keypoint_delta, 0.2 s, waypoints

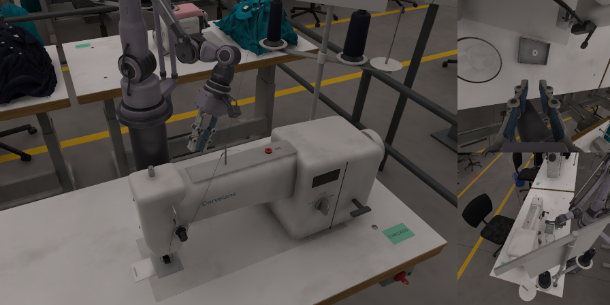R -76 596 785, -33 90 -30, -76 -44 -48, 22. Camera 741, 0 62 78, 100 -1 0

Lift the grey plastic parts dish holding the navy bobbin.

R494516466518509551513523549
